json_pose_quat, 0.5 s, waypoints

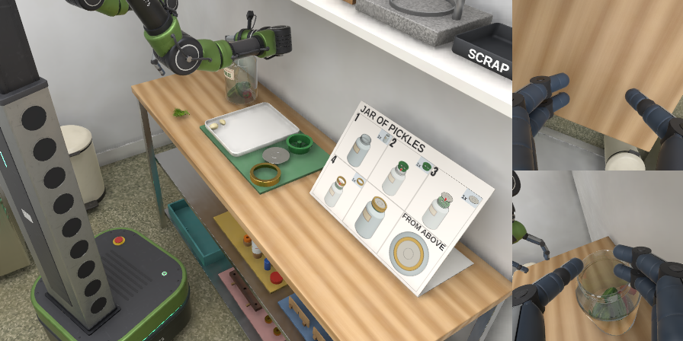R 633 -132 250, 55 75 -36, 78 -62 -9, 32, tips 0 -24 145, 12 25 147, -12 25 147. L 558 164 78, 3 -27 -96, -100 3 -4, 60, tips 0 39 145, 12 -38 147, -12 -38 147. Base. Camera -541 -1151 934, 60 49 -63, 63 -78 -1
{"right": {"position": [0.633, -0.132, 0.250], "rotation": [0.278, -0.754, -0.337, -0.490], "gripper": 0.032, "thumb": [0.000, -0.024, 0.145], "index": [0.012, 0.025, 0.147], "middle": [-0.012, 0.025, 0.147]}, "left": {"position": [0.558, 0.164, 0.078], "rotation": [0.084, 0.686, -0.714, 0.111], "gripper": 0.060, "thumb": [0.000, 0.039, 0.145], "index": [0.012, -0.038, 0.147], "middle": [-0.012, -0.038, 0.147]}, "base": [0.000, 0.000, 0.000]}

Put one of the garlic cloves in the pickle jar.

{"right": {"position": [0.520, -0.159, 0.202], "rotation": [0.161, -0.923, -0.197, -0.290], "gripper": 0.030, "thumb": [0.000, -0.025, 0.145], "index": [0.012, 0.023, 0.146], "middle": [-0.012, 0.023, 0.146]}, "left": {"position": [0.559, 0.165, 0.078], "gripper": 0.061}}
